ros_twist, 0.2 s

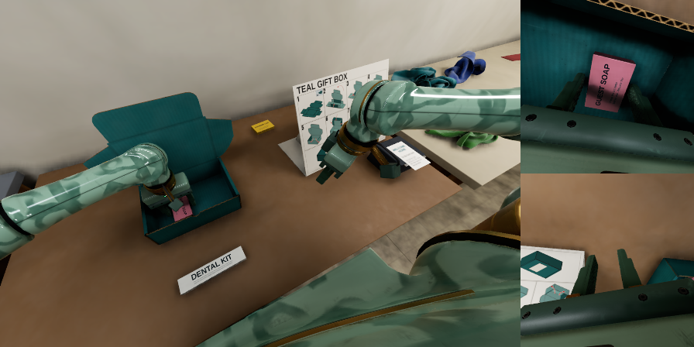R 347 -304 157, 16 7 -98, -41 91 0, 31. L 502 80 19, 0 -2 -100, -5 100 -2, 65. Base. Head -25 52. Camera 159 -32 525, 56 -26 -79, -42 -91 0

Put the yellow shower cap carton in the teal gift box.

right_twist: {linear: {x: 0.000, y: 0.000, z: 0.000}, angular: {x: 0.00, y: 0.00, z: 0.00}}
right_gripper: {position: 0.031}
left_twist: {linear: {x: 0.002, y: -0.001, z: 0.218}, angular: {x: 0.00, y: 0.00, z: 0.00}}
left_gripper: {position: 0.065}
cmd_vel: {linear: {x: 0.000, y: 0.000}, angular: {z: 0.00}}
head: {pan: 0.00, tilt: 0.00}
